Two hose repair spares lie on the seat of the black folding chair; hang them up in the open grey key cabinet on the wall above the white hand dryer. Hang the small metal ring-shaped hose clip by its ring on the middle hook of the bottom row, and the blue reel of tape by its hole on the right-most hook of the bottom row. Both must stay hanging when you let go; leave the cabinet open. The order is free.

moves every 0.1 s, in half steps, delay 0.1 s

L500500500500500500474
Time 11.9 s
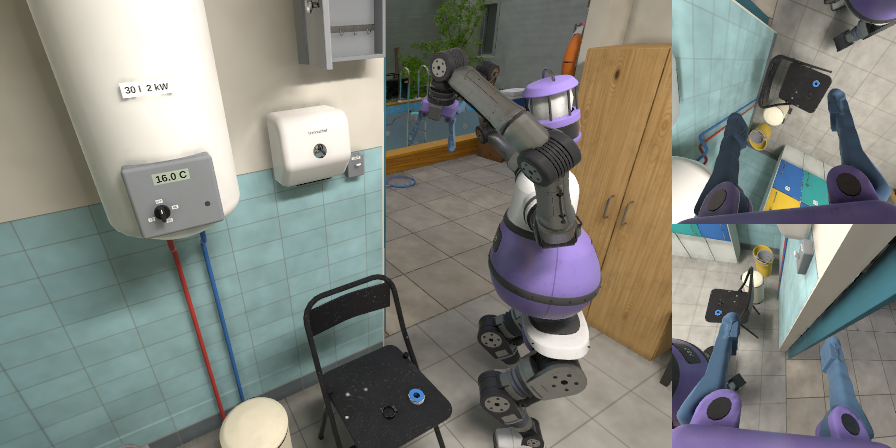C527 R609572634426563474470505595100e671607682 L563570506492596527588520456100e612564444

L497518497500494500500e494512486
L493544489502484499500e484532462
L487572481504476499500e475554444
L484594476504468499500e473568436
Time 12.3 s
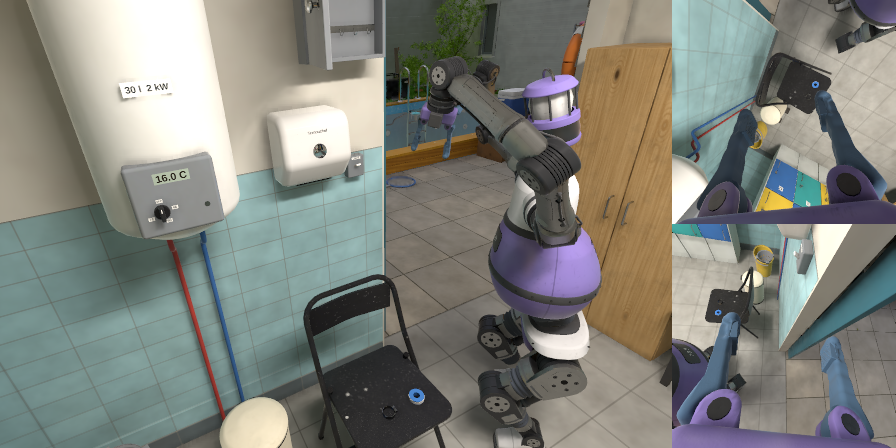C527 R609572634426562474470505595100e671607682 L562577505490596527591520464074e611568440

L482604476504464499500e477574437
L482604476504464499500e486572442
L484604476504464499500e490572449
L484604476504464499500e493570454
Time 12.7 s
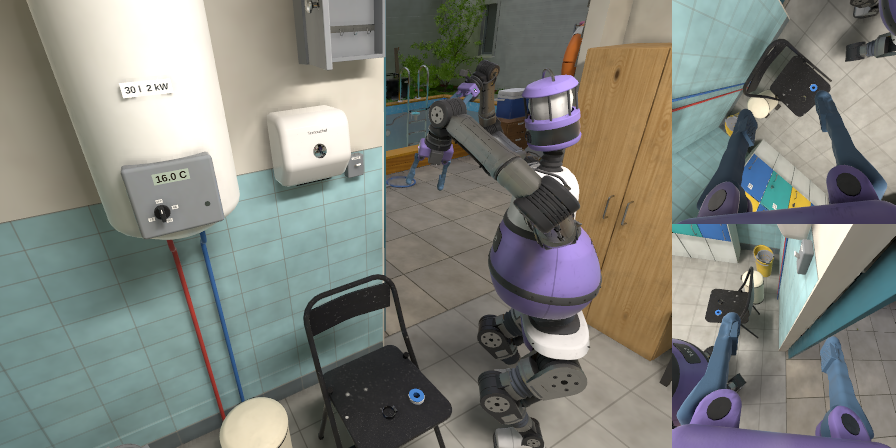C527 R609572634427563474470505595100e671607682 L558600499483595527597521490074e606583426

L482604476504464499500e500564458
L482604476505464497500
L483606474505464497500
L483606474504464499500
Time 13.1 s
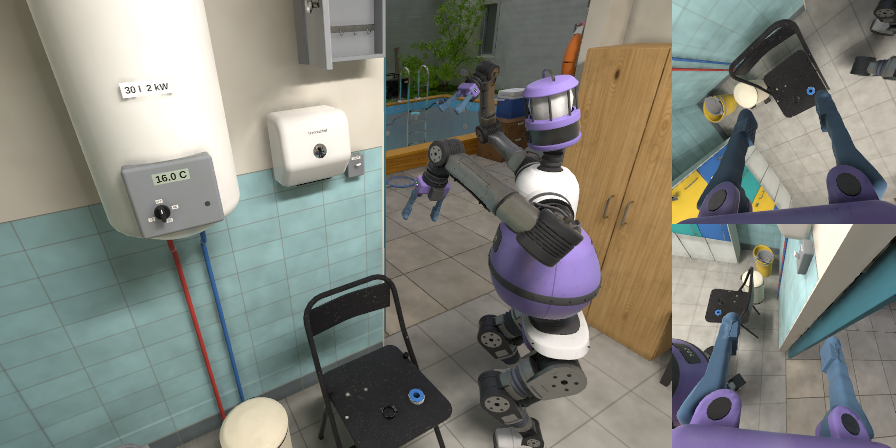C527 R609572634426563474470505595100e671607682 L554624494476594525596519519074e606598417

L482606476504464499500
L482604476504464499500
L483604474504462499500
L483604474504462499500
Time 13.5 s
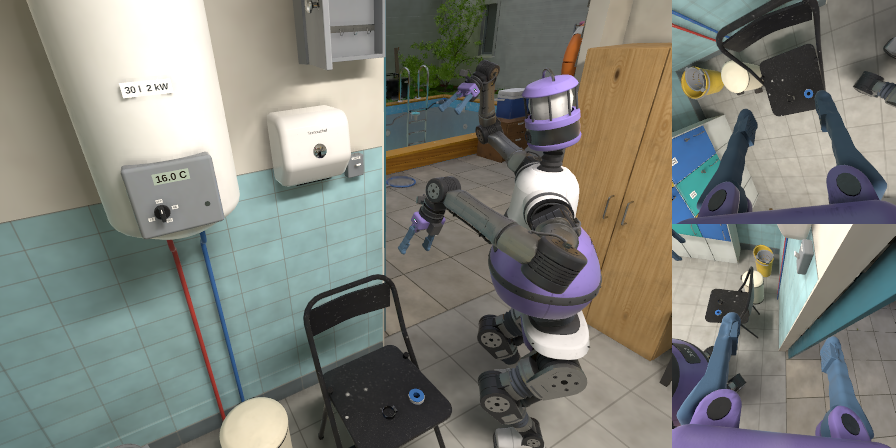C527 R609572634427563474470505595100e671607682 L550647489471593520587517546074e607611411

L484606476504464499500
L484606476504464499500
L483604474504464501500e505540491
L483604474504464501500
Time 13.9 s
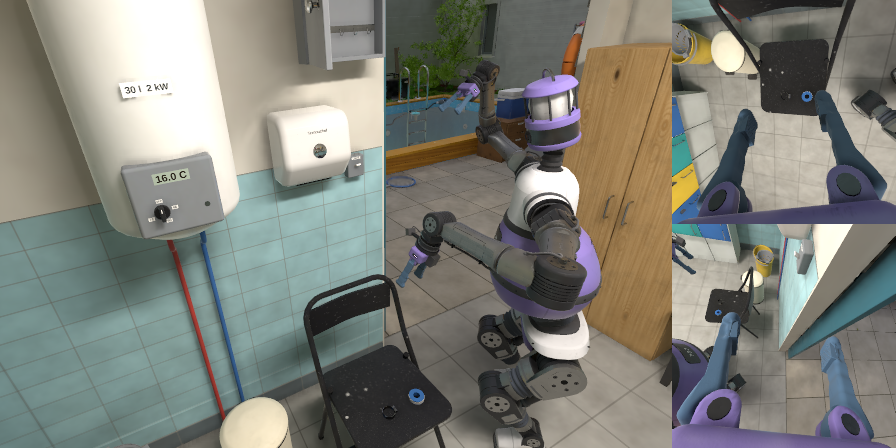C527 R609572634427563474470505595100e671607682 L546674482466593514569515571074e609622408

L483606474506464500500
L483604474506464500500
Re502500501 L485604475504462499500e483520507
L485604475504462499500
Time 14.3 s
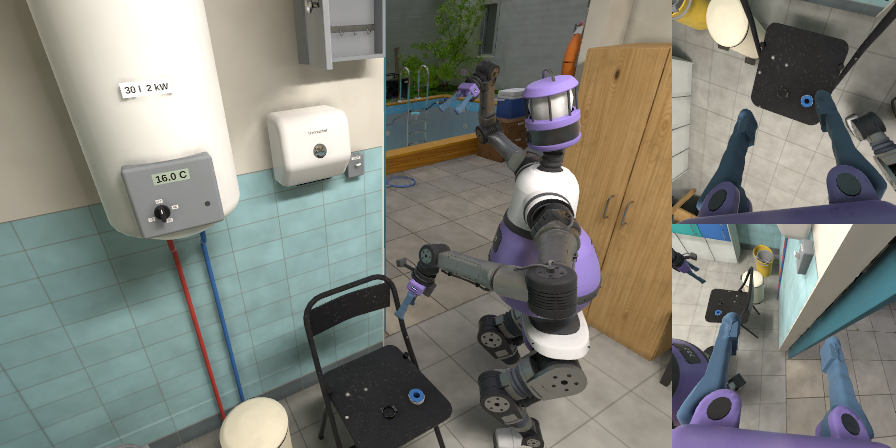C527 R609572634426563474470505595100e671607682 L542698477464593507546511588074e607627409

L485606475504464499500
L483604474504464501500
L483606474504464501500
L484604476506464500500
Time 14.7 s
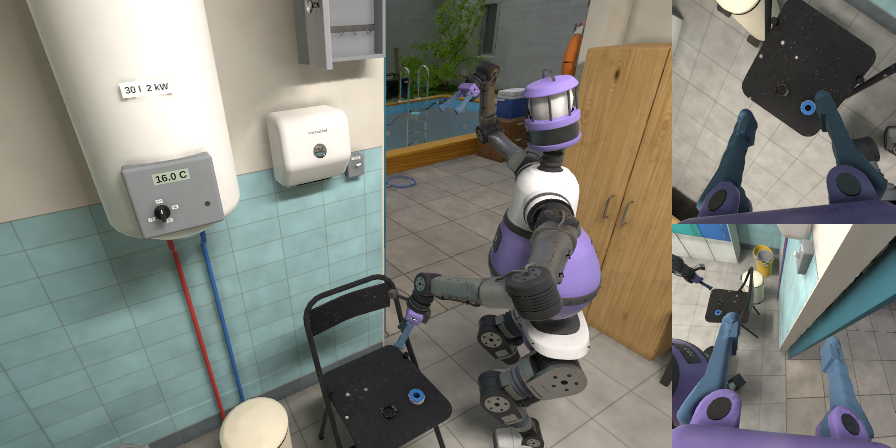C527 R609572634426563474470505595100e671607682 L539719472463593501523508597074e602629412

L485604475506462500500
L485604475504462499500
L485604475504464499500
L482604476504464499500
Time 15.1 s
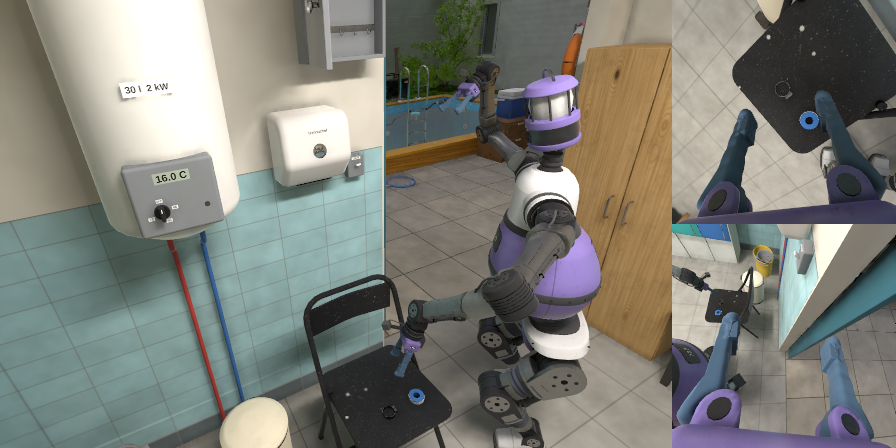C527 R609572634426563474470505595100e671607682 L535742466464593494495504600074e593637420

L484602476504464501500
L486596477504466501500e473558548
L489580480504472499500e482546540
L490560484504478501500e488540532
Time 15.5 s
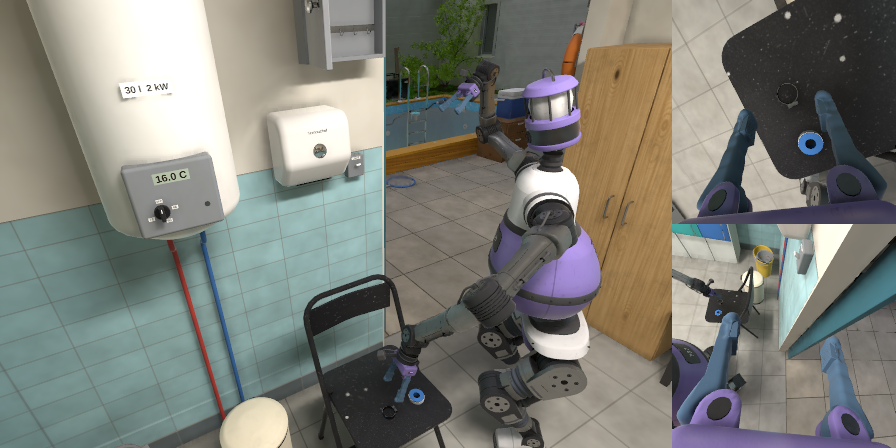C527 R609572634427563474470505595100e671607682 L532766460468594488467501594074e585652432

L494536492502486501500
L499514498
hold
hold
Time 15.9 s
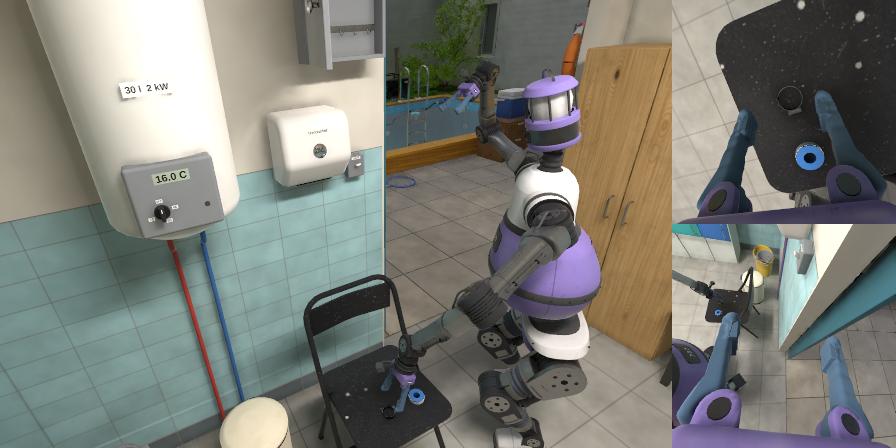C527 R609572634426563474470505595100e671607682 L531771459468594487461500592074e584655435

L498502499
L498520501
L496542505
L496554507
L492556506
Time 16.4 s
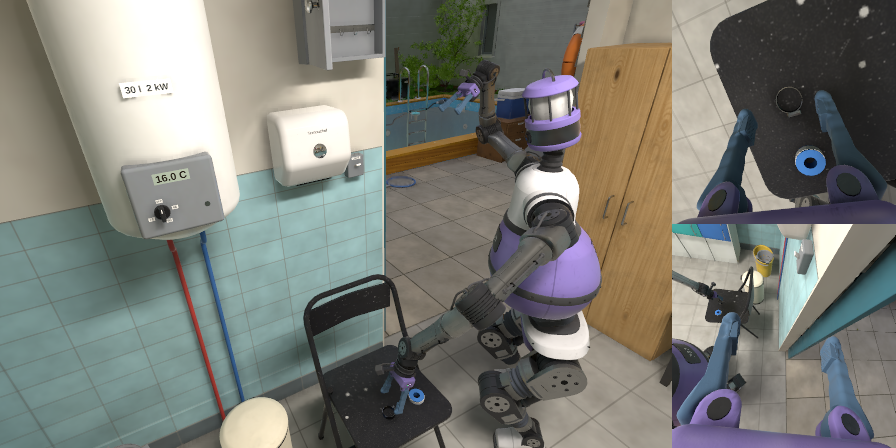C527 R609572634426563474470505595100e671607682 L530776460468594487461500592074e584659438

L491546502
L492532498
L492522498
L495516496
